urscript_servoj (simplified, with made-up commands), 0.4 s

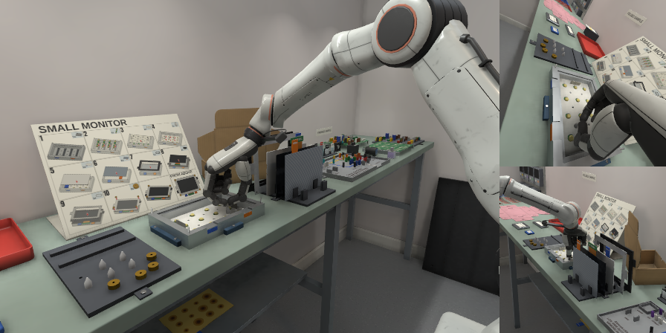R joints 18 32 83 23 72 -115, 701 -65 30, 2 2 -100, 55 83 3, 0, tips 25 55 154, 27 75 156, 9 62 104, -14 57 93, -30 56 84. Torso joints 405. Base. Camera 129 449 339, 66 -71 -25, -73 -68 -2
servoj([0.3216, 0.5587, 1.4434, 0.4052, 1.2599, -2.0082])
rq_move(255)
set_thumb([0.025, 0.055, 0.154])
set_index([0.027, 0.075, 0.156])
set_middle([0.009, 0.062, 0.104])
set_ring([-0.014, 0.057, 0.093])
set_little([-0.030, 0.056, 0.084])
set_torso([0.405])
set_base([0.000, 0.000, 0.0000])

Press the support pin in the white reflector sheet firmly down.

servoj([0.3215, 0.5652, 1.4497, 0.4137, 1.2492, -2.0146])
set_thumb([0.029, 0.084, 0.136])
set_index([0.032, 0.050, 0.137])
set_middle([0.009, 0.062, 0.098])
set_ring([-0.014, 0.057, 0.089])
set_little([-0.029, 0.057, 0.079])
set_base([0.000, 0.000, -0.0001])
